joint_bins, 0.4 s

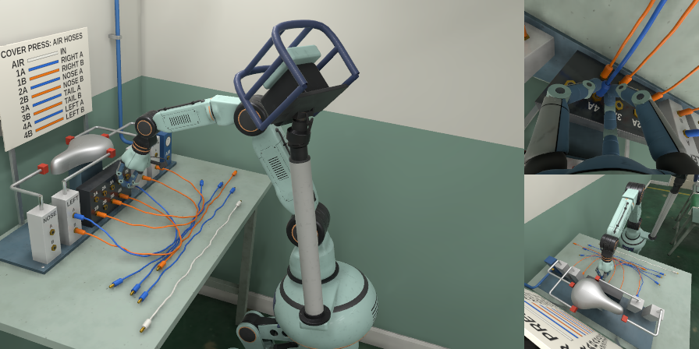R joints -1 14 85 -1 47 -88, 601 5 112, 35 0 -94, 2 100 0, 7, tips 0 -25 146, 2 0 145, -7 1 147. Torso joints 84. Base. Camera -205 1296 919, 23 -87 -44, -95 -30 10

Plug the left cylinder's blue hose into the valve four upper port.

128 135 118 128 131 127 39 128 131 125 124 126 123 131 127 124 128 128 128 128
